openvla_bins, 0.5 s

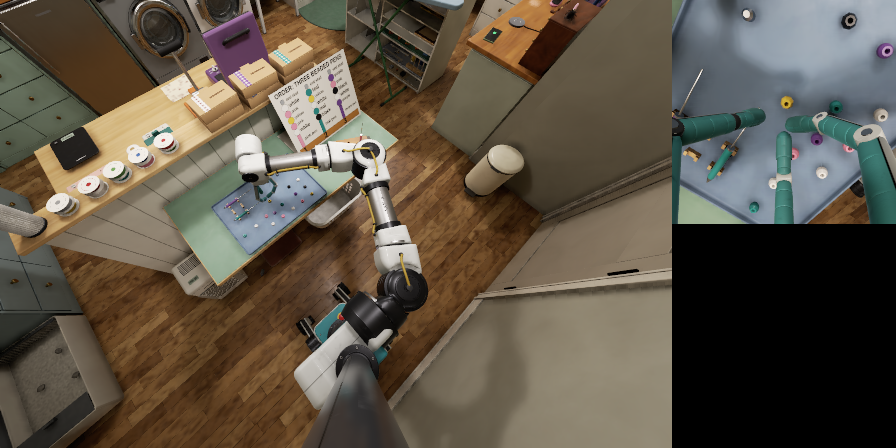R -299 -119 985, -10 38 92, 74 65 -19, 16, tips 0 -27 199, 7 4 200, -7 4 200. Base. Camera 952, 0 -36 -93

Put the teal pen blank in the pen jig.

62 168 116 86 107 152 25 128 128 128 128 128 128 128 128 128 128 128 128
